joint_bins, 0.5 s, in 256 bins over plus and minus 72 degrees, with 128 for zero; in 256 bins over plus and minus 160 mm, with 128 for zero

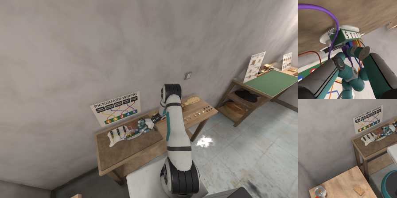R joints 21 58 105 62 66 -169, 512 41 905, 3 86 -52, -11 52 85, 38, tips 0 28 100, 8 1 147, 16 21 108, -16 22 108, -14 0 150. Torso joints 788. Base. Camera 20 154 1742, 69 -28 -67, -38 -93 0

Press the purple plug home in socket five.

128 128 128 128 128 128 62 128 128 128 137 125 130 128 128 128 128 128 128 121 126 129 128 128 128 128
